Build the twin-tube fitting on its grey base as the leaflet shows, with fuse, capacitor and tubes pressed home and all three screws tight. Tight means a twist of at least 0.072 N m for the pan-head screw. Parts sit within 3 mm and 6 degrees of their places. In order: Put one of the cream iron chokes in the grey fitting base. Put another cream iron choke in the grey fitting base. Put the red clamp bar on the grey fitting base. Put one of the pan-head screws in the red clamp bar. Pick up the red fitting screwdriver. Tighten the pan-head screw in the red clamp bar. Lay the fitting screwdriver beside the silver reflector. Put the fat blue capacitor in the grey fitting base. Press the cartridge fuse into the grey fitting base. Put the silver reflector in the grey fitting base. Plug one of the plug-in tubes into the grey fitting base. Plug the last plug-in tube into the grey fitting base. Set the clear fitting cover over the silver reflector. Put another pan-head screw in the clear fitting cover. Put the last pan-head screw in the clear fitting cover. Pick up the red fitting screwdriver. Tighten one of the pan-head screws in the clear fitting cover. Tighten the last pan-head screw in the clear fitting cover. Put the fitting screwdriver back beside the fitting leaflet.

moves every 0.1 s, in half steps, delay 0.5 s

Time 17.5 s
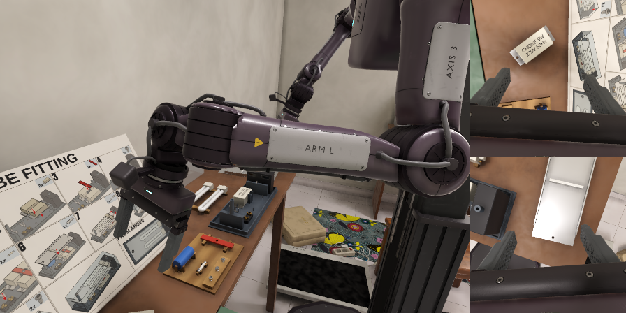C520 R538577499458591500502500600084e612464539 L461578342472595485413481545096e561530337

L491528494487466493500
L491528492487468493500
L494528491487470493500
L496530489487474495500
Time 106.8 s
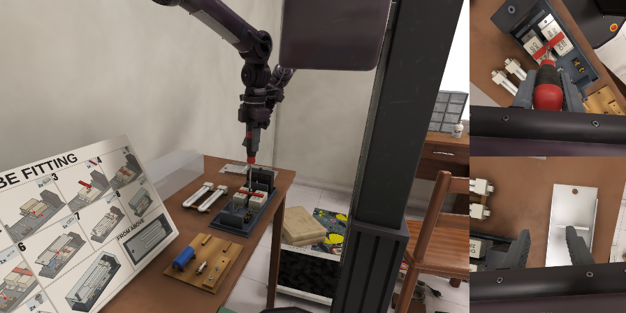C520 R511577498458591507515500599046e589465529 L514565446499600500519500402029e465460404

hold
L499496496500494500500
L501488496500480500500
L503488496500450500500
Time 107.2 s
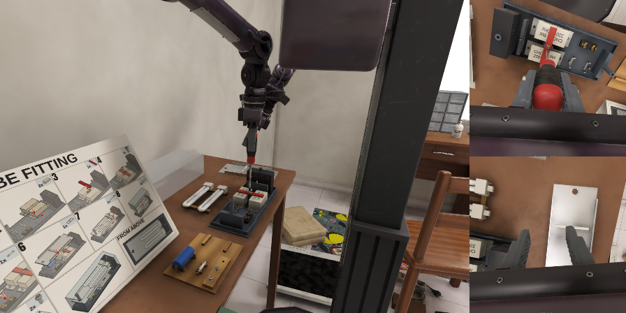C520 R511577498458591507515500599046e589465529 L514565446499600500482500402029e465459405

L503494496500420500500
L501498496500406500500
L501500496500402500500
L503500495500402500500
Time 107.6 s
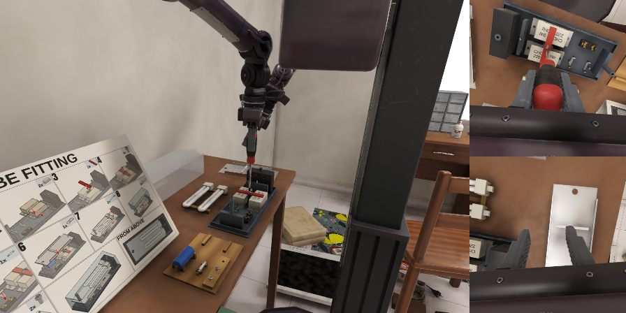C520 R511577498458591507515500599046e589465529 L514564446500600500485500401029e465459404

L503500496502402502500
L503500496502402502500e502506500
L503500496500408500500
L503506496500444500500
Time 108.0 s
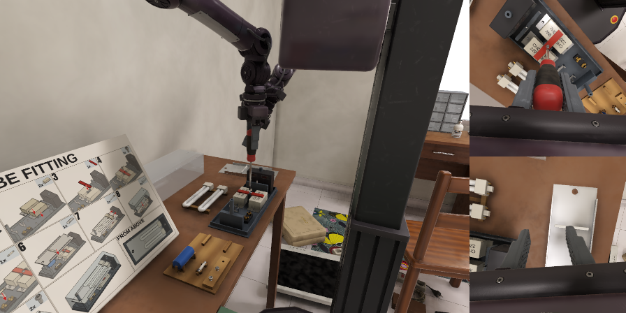C520 R511577498458591507515500599046e589465529 L514563446500600500536500407029e464463403

L501512496500488500500
L500508498500540500500
L500504498500580500500
L500504498500596500500
